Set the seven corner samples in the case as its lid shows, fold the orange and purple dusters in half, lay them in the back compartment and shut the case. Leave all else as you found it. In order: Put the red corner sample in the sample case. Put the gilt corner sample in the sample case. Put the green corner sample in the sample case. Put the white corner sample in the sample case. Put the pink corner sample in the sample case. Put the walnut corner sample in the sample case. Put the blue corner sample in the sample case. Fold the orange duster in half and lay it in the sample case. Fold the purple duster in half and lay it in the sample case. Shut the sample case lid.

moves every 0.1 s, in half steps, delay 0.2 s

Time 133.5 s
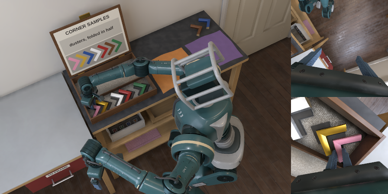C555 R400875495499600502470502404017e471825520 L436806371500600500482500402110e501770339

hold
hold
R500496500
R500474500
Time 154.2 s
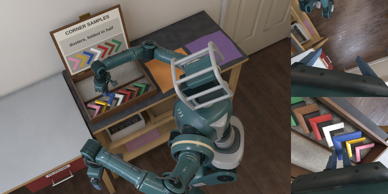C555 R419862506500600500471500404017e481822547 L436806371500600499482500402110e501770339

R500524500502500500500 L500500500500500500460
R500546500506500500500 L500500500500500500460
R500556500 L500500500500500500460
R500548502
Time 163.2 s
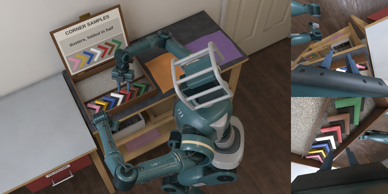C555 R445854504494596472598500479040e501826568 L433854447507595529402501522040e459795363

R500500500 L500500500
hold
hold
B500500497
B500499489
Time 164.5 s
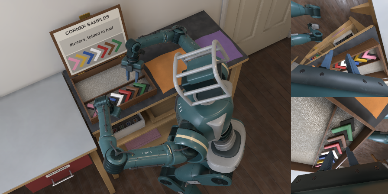C555 R456854521489596473593500464040e524826577 L435854466511596527407500536040e448794382

B495492419
B495492417
B496492417
B496493418
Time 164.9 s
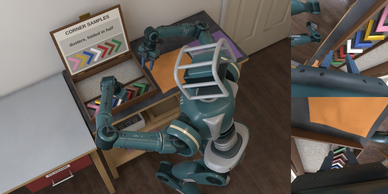C555 R476854542484596476583500445040e555826582 L444854492516596524417500555040e438794408

B496493422
B496493426
B497493432
B497494439
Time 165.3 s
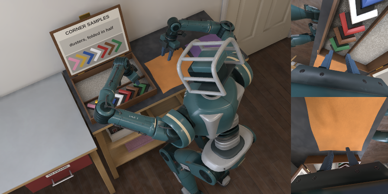C555 R503854559478596480568500427040e589826579 L460854519521596519432500574040e434794438

B497495447
B498496456
B499497466
B499498477
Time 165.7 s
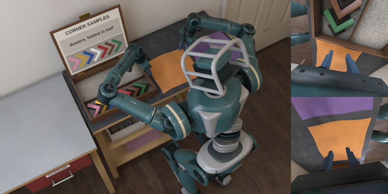C555 R527854568475596485553500415040e614826572 L477854537525596515448500585040e436794462

B499499488
hold
hold
hold
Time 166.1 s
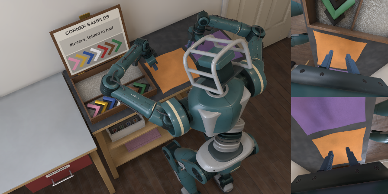C555 R539854570474596487545500411040e624826567 L486854544526596513456500590040e438794471

hold
R496524498498500504500 L504524502502500496500
R490552495495500510500 L510552505505500490500
R486580495493500514500 L514580507507500486500
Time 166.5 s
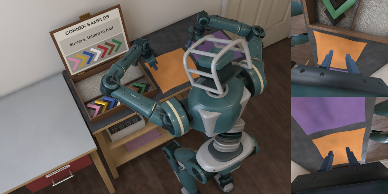C555 R539854570474596487545500411040e624826568 L486854544526596513455500590040e438794471

R484590495493500516500 L518590507507500484500e488550503
R488578495493500512500 L514578507507500488500e493544508
R492560497495500508500 L510560505505500492500e496534506
R496542498 L504540502502500494500e498522504
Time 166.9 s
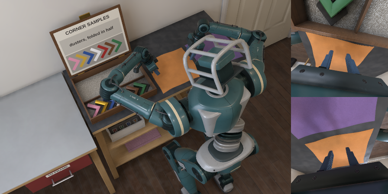C555 R536869569466592483545500411040e627834565 L489869545534593517455500590040e435803471

R500530498500502502500 L502528500
R500514500 L500514500
R500510500500500500500 L500510500
R500510500500500498490 L500510500500500500490
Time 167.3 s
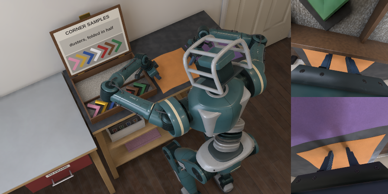C555 R535878568462591481545500411040e629839564 L490878546538591519455500590040e435808472

R500510500500500498490 L500510500500500502490
R500510500500500498490 L500510502500500502490
R500510500498500500490 L498510504500500502490
R500510500498500500490 L498510504500498500490
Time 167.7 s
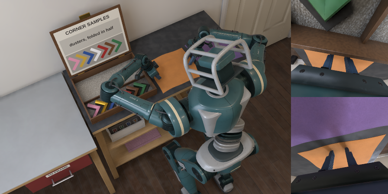C555 R535878568462591481545500411034e629839564 L490878545538590519456500590033e435808472

R502510500500500498490 L498510502500498500490
R502510500500500498490 L498510502500500500490
R502510498498500498494 L498510502500500502493
R500510500498500498494 L498510502500500502494
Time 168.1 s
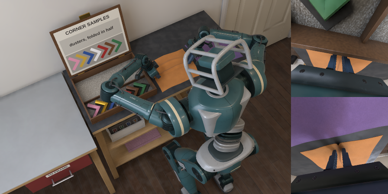C555 R535878568461590482545501411013e629839564 L490878545538590519455500589014e435808472

R500510500
hold
hold
hold
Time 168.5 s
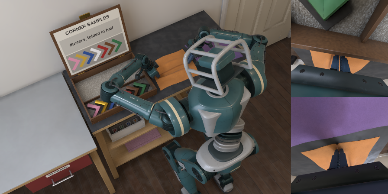C555 R535878568461590481545500411003e629839564 L490878546538590519455499589005e435808472

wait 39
R500484502 L498482500
R500454502 L498454500
R498424500 L500426502500500500495
R498410498 L502412498e505458490
R496406498 L502406500
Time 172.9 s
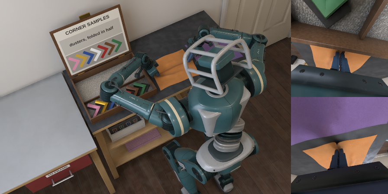C555 R535876568462590481545500411002e629838564 L490876546538591519455500589004e435807471

R496406498e481456513 L502408500
R498408498e483456511 L502410500
R494410500e477458510 L500410502
R482412501502498502500e465460512 L486412503502500502500
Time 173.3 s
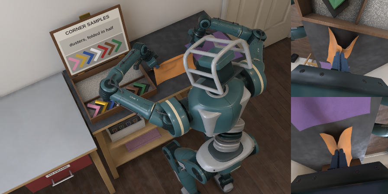C555 R535855568462591481544500410002e626830567 L490855546538591519455500589002e436799469

R464422501506498502500e453458513 L466420504506500502500
R438438504510500505500 L438438504510498505500
R413460506514500507500 L413460506514498507500
R399482509517500509500 L399482509517500509500e481506459
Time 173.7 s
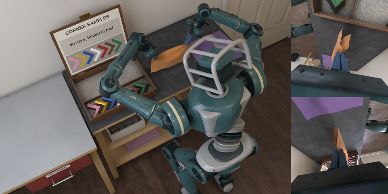C555 R531837568461591483545503411002e619821569 L487837546537591521455498589002e437792467

R391494510519500509500 L393494508517500509500e481512459
R391498510519500509500 L393498508517498509500e483516463
R391500510517498509500 L393500508517498509500e484520467
R391500510519498511500 L393498510519500509500e488516471
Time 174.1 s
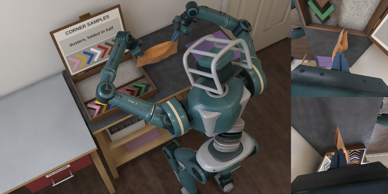C555 R512831570456590493545515412002e602816570 L468831548532590531455485588002e433793459

R393500510519500511500 L393498508519500511500
R395500511519500509500 L393498508517498509500
R393502510519500509500 L393500506517498509500
R391512506519500511500 L393510504519498509500
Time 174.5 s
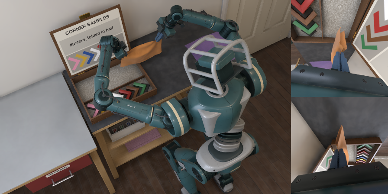C555 R492831571451587502545527415002e585813567 L448831549527587541456473586002e431797452

R396520501521500512500 L398518499521498512500
R402530495521500512500 L402530493521500512500e490526473
R405540489521502512500 L403538487521500512500e490528471
R407548485521502512500 L407546485519500509500e492534473
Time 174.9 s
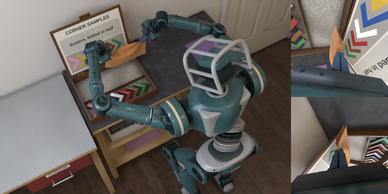C555 R467832573445582514542543420002e568812561 L423833550519582554458457580002e429803449

R413550484521500512500 L415548484519498509500e492534477
R439554482 L439552480514498507500
R470556476 L468554476504500502500
R496556470496500500500 L498554470494500498500
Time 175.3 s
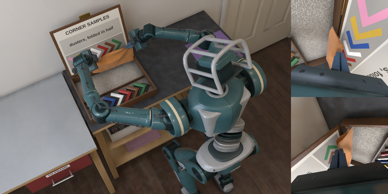C555 R449840570440576525539555426002e554815552 L406840547515575564462445574002e427809443

R513556463488500495500 L513552463488500495500
R521552459484500493500 L521550457484500493500
R523550458483500491500e511516509 L523550458483500491500
R523550458483500491500e508520507 L523550458483500491500
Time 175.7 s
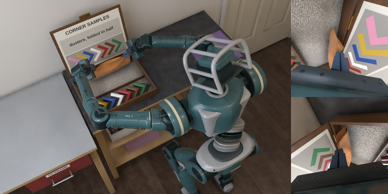C555 R444851564439575526538557427002e552821550 L401852542513575565462443573002e426814438

R523548458485500491500e506524504 L523548458483500491500
R521550455483500491500e506526502 L521548455483500491500
R521548457483500491500 L521548457483500491500
R521544461484500493500 L521546461484500493500
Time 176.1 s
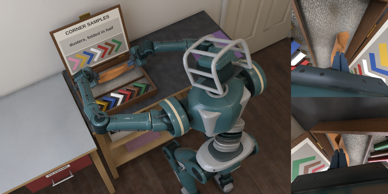C555 R449863554444581516542544420002e555826551 L406863532519582555458456580002e426815434

R519538465486500493516 L518538467486500493516
R512520479 L512518479
R505504490 L505504488
L502496496
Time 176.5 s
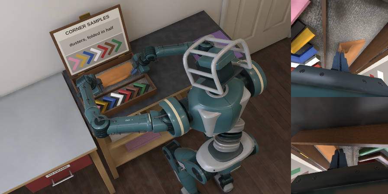C555 R454872546449586506544532416002e556831552 L410872524523586546456468584002e427817430

hold
R500498500
hold
hold
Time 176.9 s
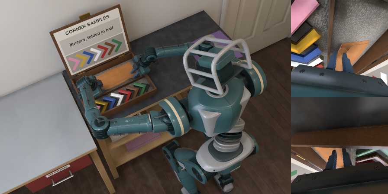C555 R454873545449586506544531416018e556831552 L411872522524586545456469584018e427817429

hold
R505478492 L505478492
R507452482 L509452483e503486480
R509426481 L510424479e504480478
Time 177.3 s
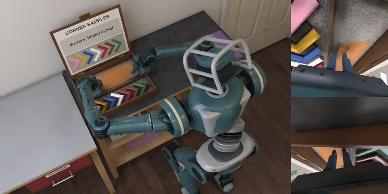C555 R454872545449586506544531416018e556831552 L411872522524586545456469584018e427817429

R513414485498500498522 L513410485498500500522e505478482
R532414498 L534412500496500500500
R557424514496500496500 L561426514494502500500
R582452532494500496500e561480542 L586456532492502499500
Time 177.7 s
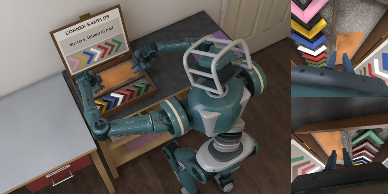C555 R457857541450586505544531416025e557825553 L414856519524586544455469584025e427814425

R595478543492500493500e581492548 L601482543490500499500
R603500547493502491500 L605500548490500499500
R605504548493502491500 L605504548490502499500
R605506548493502491500 L605504548490502499500e501476564
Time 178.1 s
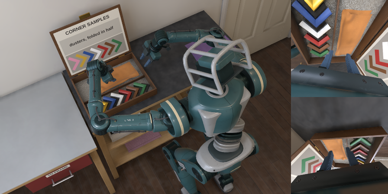C555 R475848548453588503545526414040e568820561 L432848526524589539456475586040e427810430

R605508552495502492500 L607504550490500499500e507470575
R605506550495502492500 L607504550490500499500e511472577
R607508550493500491500 L607506548490500499500e516476583
R605504550493500491500 L605504548490502499500e522478586
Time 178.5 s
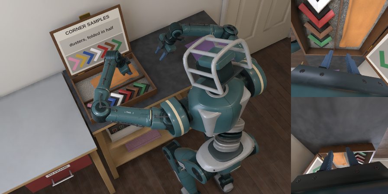C555 R496849559458591500544520413040e587822568 L454849536525592532456481588040e428805443

R605506550493502491500 L607504548490502499500e530476590
R605506548494502494500 L605504548490500497500e538478591
R605504550494502494500 L607504548490500497500e545480593
R607504550495502492500 L607504548490500499500e552484592
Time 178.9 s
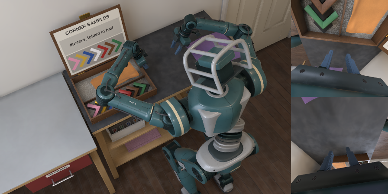C555 R518850569463593495544513411040e607824570 L476850546525594524457488590040e432800461

R605504550493502491500 L607504548492500499500e560486590
R605506548493502491500 L605506546492500499500e564494585
R605504550495502492500 L607508546492502499500e572494581
R605504548496500494500 L607510546494502500500e577498576
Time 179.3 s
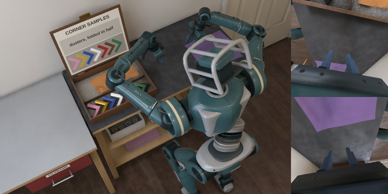C555 R540851579468594492544507410040e624825567 L498851556526595518457495590040e443796481

R605508546496500494500 L607512544496500500500e579502570
R607512542496502494500 L607516542e582508564
R605514540 L605520542498500498500e586512558
R608518538498500498500 L607522542e590518553
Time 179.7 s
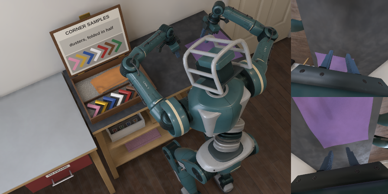C555 R560852587471595489544503410040e639824562 L518853564526596513457499590040e459796497

R608520538 L603522539e593520547
R606522536 L586520532e582516534
R604522532 L564514525e565514523
R586518524500502498500 L535506513
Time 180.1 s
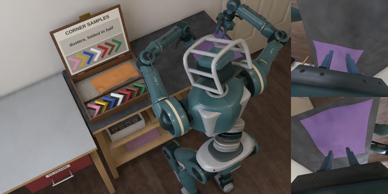C555 R584856596473595487543500410040e650824555 L542858574527596512458501591040e478799509

R563514519 L512502505
R533508510
hold
R502500500
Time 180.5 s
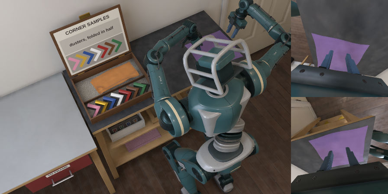C555 R600859601473595487543500409040e658824549 L549859576527596512457500591040e487801512

hold
R500502500 L500504500
R496520500500500504500 L506520502502500496500
R492542499497500510500 L512542505505500490500
R488562497493500514500 L515562509507498486500
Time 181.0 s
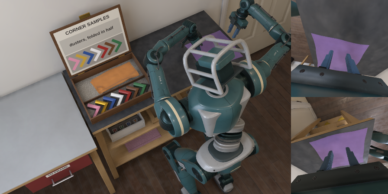C555 R601859601474596487542500409040e658824549 L549859577527596512457500590040e487801512

R486572497493498516500 L517572511507498484500
R490562497495498514500 L515560509507500486500
R494544500497500508500 L510544505
R498530500 L504530502502500496500e502510502
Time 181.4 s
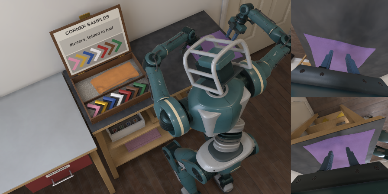C555 R599871601466592483543500410040e659826548 L552871578534592516457500590040e485810513

R498524500 L502524500e504504502
R500514500 L500512500e498508500
R500510500500500500490 L500508500500500500490e500510502
R500510500498500500490 L500508500500500502490e500504500
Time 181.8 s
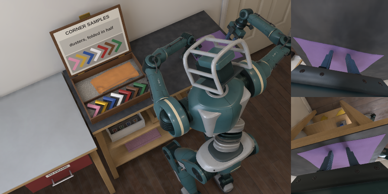C555 R598878601462591482543500410040e659828547 L553878579538591518457500590040e484814513

R498510502500500500490 L500508502500500502490e502502500
R498510504502500500490 L498508504500500502490e502500500
R498510504502500500490 L498508504500500502490
R500510504500500500490 L498508504500500502490
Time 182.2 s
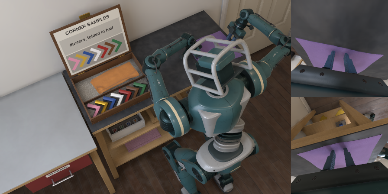C555 R599878600462591481543499410027e659828547 L553878578538590518457500590029e484814513

R500510504500500500492 L498508504500500500490
R500510504502500500493 L500508502500500500494
L498508500498500502495
hold
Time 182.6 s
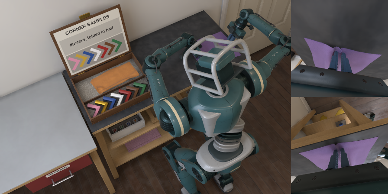C555 R598878600462590481543499410009e659828547 L553878579539590519457500590011e484814513

R500510502500500498495
L496510502500500502500
hold
hold
